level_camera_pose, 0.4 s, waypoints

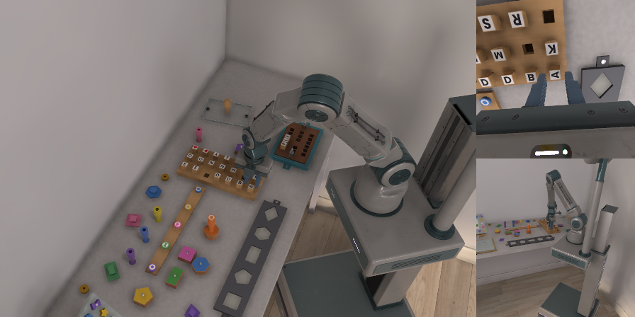R 111 1344 1070, 1 100 1, 92 -1 -39, 28. Base. Camera 1413, 4 75 66, 100 -5 0
R528836517501600501592499461028 B500500500

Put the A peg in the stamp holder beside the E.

R528842518501600500592500461028
